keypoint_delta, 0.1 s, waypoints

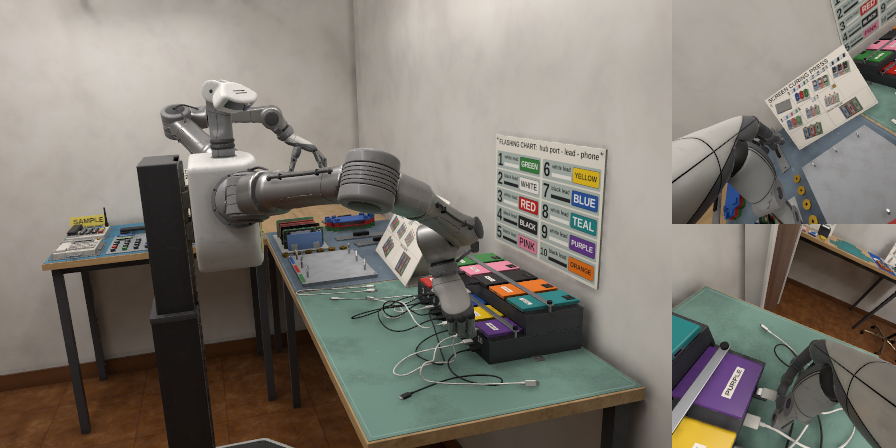R 265 569 1181, 15 94 31, 9 30 -95, 0, tips 18 39 122, 22 53 123, 7 48 68, -11 47 61. L -121 300 1985, 0 100 0, -97 0 -24, 104, tips 9 10 133, 25 -112 135, 6 -113 135, -11 -113 131. Base. Camera 633, -1 24 97, 100 5 0

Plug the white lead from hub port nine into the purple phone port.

R505501501499498505499500497t501508497i500492495m500500501r500499501 L500500501 B500500500
